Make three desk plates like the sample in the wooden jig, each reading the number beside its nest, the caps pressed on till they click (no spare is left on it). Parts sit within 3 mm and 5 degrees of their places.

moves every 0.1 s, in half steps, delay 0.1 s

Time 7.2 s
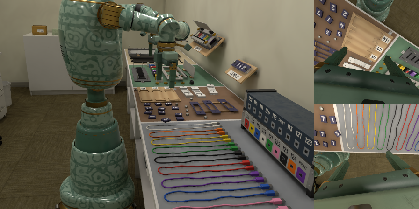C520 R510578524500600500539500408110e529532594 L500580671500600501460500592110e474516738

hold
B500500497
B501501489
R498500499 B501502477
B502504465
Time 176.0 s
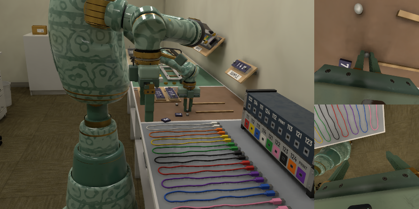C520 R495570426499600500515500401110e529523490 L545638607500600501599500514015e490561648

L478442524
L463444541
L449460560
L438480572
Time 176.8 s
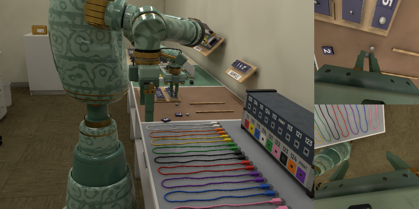C520 R495570426499600500515500401110e529523490 L526625630501600501599499514015e475555675

L438504572
L443506566500498500500
L455508551
L469508537
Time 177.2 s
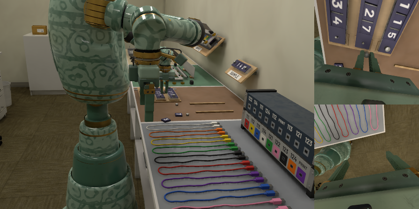C520 R495569426499600500515500401110e529523490 L513626645501600501599499515015e461549688

L484506520
hold
hold
hold
hold
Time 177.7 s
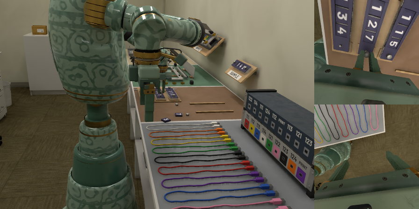C520 R495569426499600500515500401110e529523490 L510627649500600501599500515015e456547690

L498502499
L496504499501500503500
L496510500
L500512500500500500500
L500514500
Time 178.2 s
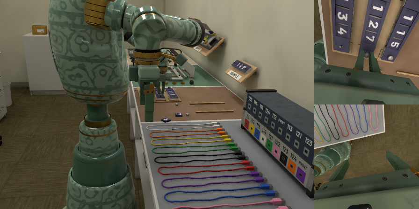C520 R495570426499600500515500401110e529523490 L509628649499600501599501515015e457548690

L500512500
L498512499
L500512500
hold
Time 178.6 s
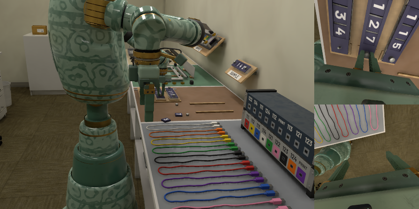C520 R495570426499600500515500401110e529523490 L509631648499600501599500515015e456549689

hold
L500502500500500500510
L500502500500500500508
hold
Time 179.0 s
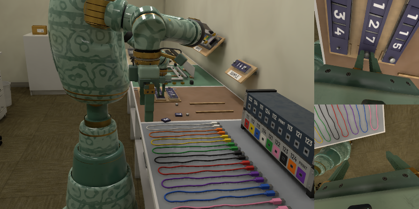C520 R495570426499600500515500401110e529523490 L510632648499600501599500515026e457550689

hold
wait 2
L497484501
L497470501
L500476500
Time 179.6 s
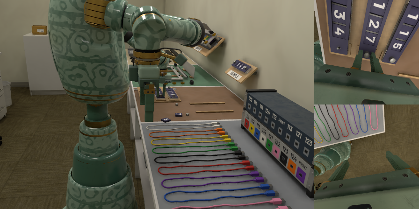C520 R495570426499600500515500401110e529523490 L509631649499600501599500515023e456549689

hold
hold
L500500500500500500477
hold
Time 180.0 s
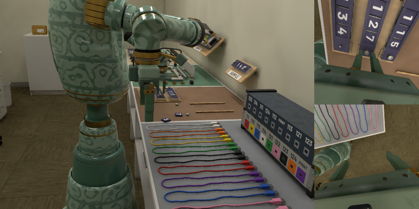C520 R495570426499600500515500401110e529523490 L510628649500600501599500515023e456548690

hold
hold
hold
L500506500
L500514500
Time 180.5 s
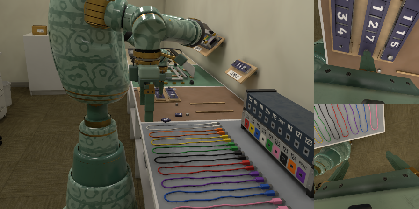C520 R495569426499600500515500401110e529523490 L510628649500600501599500515000e456548690

L498518499
L497518501
L497522501
L497526501
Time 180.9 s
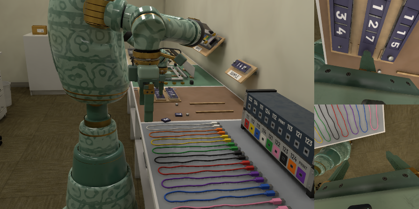C520 R495570426499600500515500401110e529523490 L510629649500600501599500515000e456548690

L497526501
hold
hold
L503502497
L512482490499500502527
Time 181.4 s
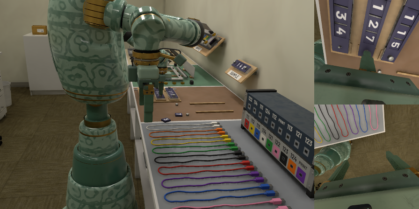C520 R495570426499600500515500401110e529523490 L510629649500600501599500515000e456549690

L544476463
L571482439501500498500
L581498428
L581510435
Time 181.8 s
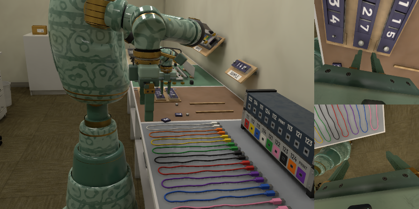C520 R495569427499600500515500401110e529523490 L518626641499600501599500515027e465551685

L565516448
L542518463
L520512482
hold
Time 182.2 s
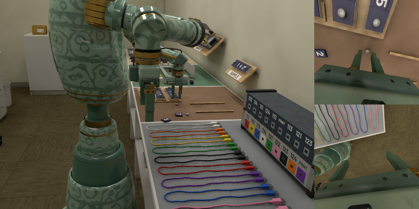C520 R495569426499600500515500401110e529523490 L532629630499600501599501515027e477556672

hold
L499500502
hold
hold
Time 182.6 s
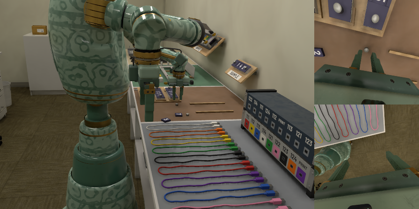C520 R495569426499600500515500401110e529523490 L533630629500600501599500515027e477557672

L500514500
L499530502
L497534501
L499530502
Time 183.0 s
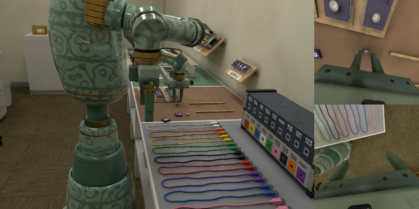C520 R495569426499600500515500401110e529523490 L533634629500600501599500515027e477558670

L500522500
L498512499
L500504500
hold
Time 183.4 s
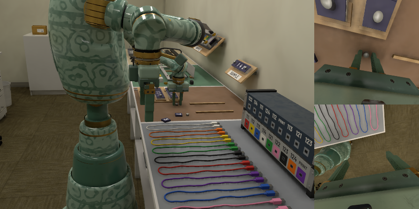C520 R495569426499600500515500401110e529523490 L533638629500600501599500515027e477560669

hold
L498498499500500500481
hold
hold
hold
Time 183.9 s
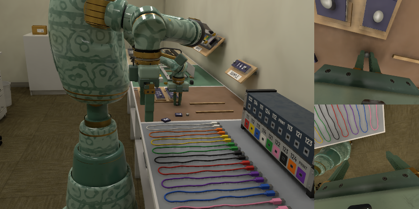C520 R495569426499600500515500401110e529523490 L533638629500600501599500515015e477560669

L500500500
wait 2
L496476505
L489452511
L474440529
L456442547
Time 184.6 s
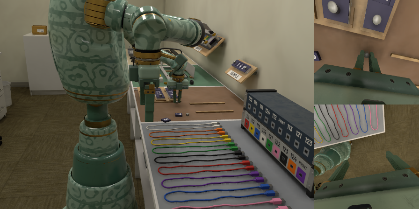C520 R495570426499600500515500401110e529523490 L532633630500600501599500515015e476558672

L440460567
L429482580
L423496584
L422500586
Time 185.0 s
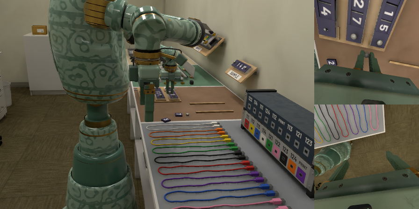C520 R495570426499600500515500401110e529523490 L520624644500600501599500515015e465550685

L425500585
L425500585
L423500584
L425502583
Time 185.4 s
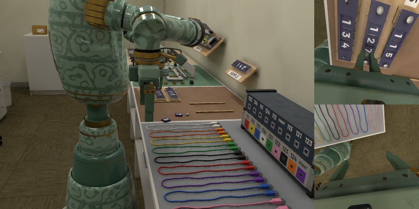C520 R495569426499600500515500401110e529523490 L504625662500600501599500515015e448540696

L429504580
L436506572
L451506556
L465508540
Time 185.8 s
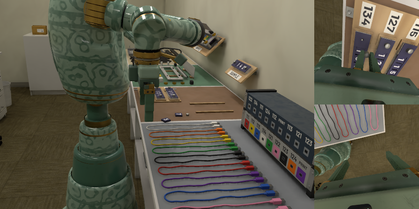C520 R495569426499600500515500401110e529523490 L489625679500600501599500514015e435527701

L481506521
hold
hold
L500498500
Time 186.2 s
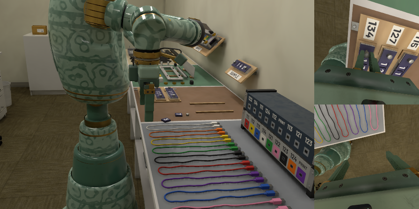C520 R495569426499600500515500401110e529523490 L484626684499600501599500515015e433524702

hold
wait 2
L498508499
L498516499
L500516500
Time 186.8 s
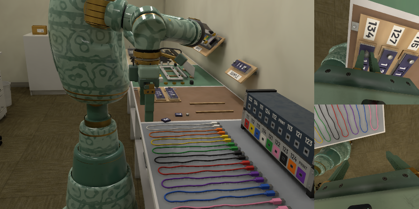C520 R495569426499600500515500401110e529523490 L484628684499600501599501514015e433524702

L500514500
L500512500
L500510500
L500506500
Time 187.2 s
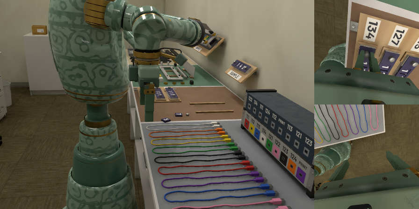C520 R495569426499600500515500401110e529523490 L484631684499600501599500514015e434527701

hold
hold
L500500500498500499510
L500500500498500499508
L500500500500500500500
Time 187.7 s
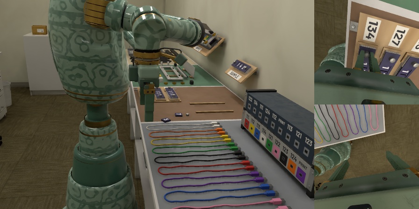C520 R495569426499600500515500401110e529523490 L484631684499600501599500514015e434527701

hold
hold
hold
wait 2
L498484499
